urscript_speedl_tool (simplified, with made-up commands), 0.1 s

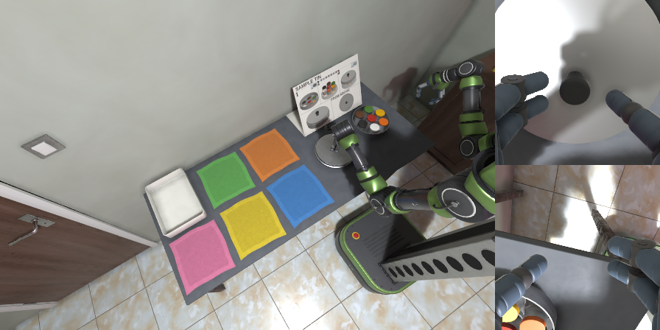R 842 1068 900, 0 100 0, 77 0 -64, 53, tips 0 -36 145, 12 35 147, -12 34 147. L 358 1128 679, 1 100 0, 45 0 89, 50, tips 0 34 145, 12 -33 146, -12 -33 147. Base. Camera 1980, -9 89 46, 99 10 0

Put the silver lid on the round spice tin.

right: speedl(in_tool([0.000, 0.000, 0.000, 0.00, 0.00, 0.00]), a=5)
right: rq_move(147)
right: set_thumb([0.000, 0.000, 0.000])
right: set_index([0.000, 0.000, 0.000])
right: set_middle([0.000, 0.000, 0.000])
left: speedl(in_tool([-0.007, -0.005, 0.058, 0.00, 0.00, 0.00]), a=5)
left: rq_move(153)
left: set_thumb([0.000, 0.000, 0.000])
left: set_index([0.000, 0.000, 0.000])
left: set_middle([0.000, 0.000, 0.000])
set_base([0.000, 0.000, 0.00])
